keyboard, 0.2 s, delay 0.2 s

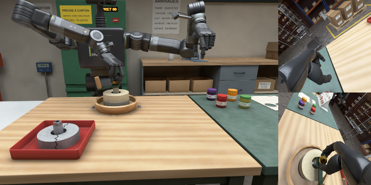R -116 183 874, 0 100 0, 87 0 -50, 22, tips 15 26 124, 24 62 125, 7 64 125, -11 43 56, -22 42 51. L 258 55 789, 0 100 0, -11 0 99, 33, tips 15 -13 124, 15 -80 125, 6 -43 74, -10 -41 66, -21 -39 60. Camera 326, 0 27 96, 100 0 0

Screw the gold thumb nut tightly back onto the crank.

R> e23 x15
